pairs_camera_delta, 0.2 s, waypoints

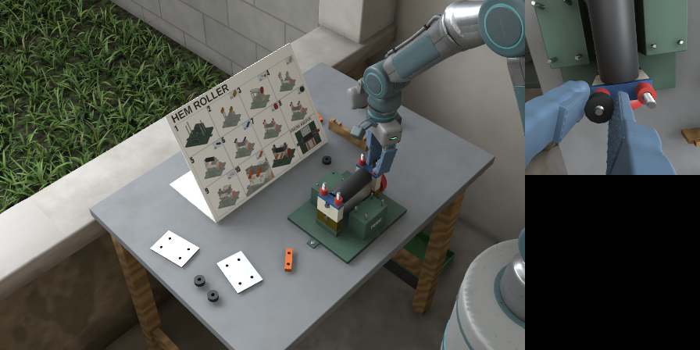R 271 -33 1474, 3 70 72, -33 -67 66, 23. Base. Camera 1189, -3 -70 -72

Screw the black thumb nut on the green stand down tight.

position x=+6 y=-2 z=+0 rotation rx=+0.9 ry=+21.7 rz=+22.1 grip=-23 | base forward=+0 left=+0 turn_left=+0.0
